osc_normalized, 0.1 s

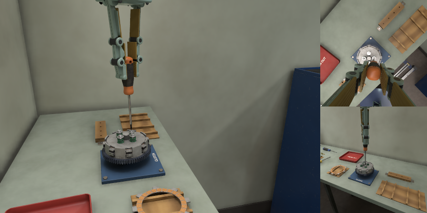R 799 -38 275, 0 0 -100, -24 -97 0, 31. Base. Camera 429 524 395, 42 -85 -32, -90 -44 0

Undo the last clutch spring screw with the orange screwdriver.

[0.002, -0.002, -0.001, 0.000, 0.000, -0.242, 0.76, 0.000, 0.000, 0.000]
